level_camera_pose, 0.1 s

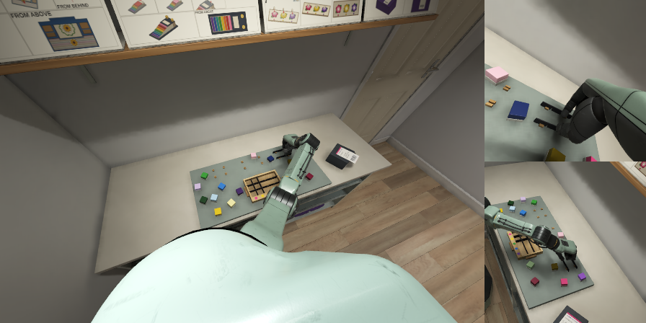R 266 750 661, -1 99 10, -16 -11 98, 5, tips 19 38 148, 21 73 150, 7 52 90, -13 48 80. Base. Camera 826, 0 79 61, 100 0 0
R566688415499599510484489598005t500500500i500500500m500500500r500500500 B500500500

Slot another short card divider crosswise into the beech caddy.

R567689415499599510484490598006
